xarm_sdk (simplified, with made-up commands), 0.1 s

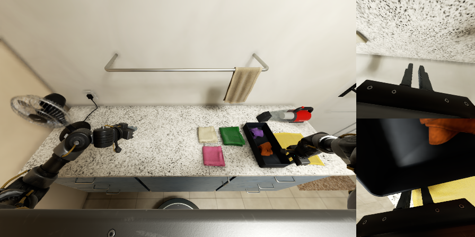R 417 -725 269, 5 -20 -98, 100 2 5, 24. L 534 266 462, 70 -24 -68, 33 95 0, 16. Base. Head 0 50. Camera 127 1 1040, 64 0 -77, 0 -100 0
right.set_servo_cartesian([417.4, -725.4, 268.8, 177.3, 11.8, 90.5])
right.set_gripper_position(186)
left.set_servo_cartesian([534.0, 265.9, 462.0, -179.9, 47.5, 161.1])
left.set_gripper_position(121)
base.move(0.0, 0.0, 0.0)
head.move(0.1, 50.0)

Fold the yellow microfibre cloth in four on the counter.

right.set_servo_cartesian([422.2, -725.5, 267.4, 177.7, 11.8, 90.6])
right.set_gripper_position(126)
left.set_servo_cartesian([534.5, 265.7, 461.9, -179.9, 47.5, 161.1])
base.move(0.1, 0.0, 0.0)
head.move(0.2, 50.0)
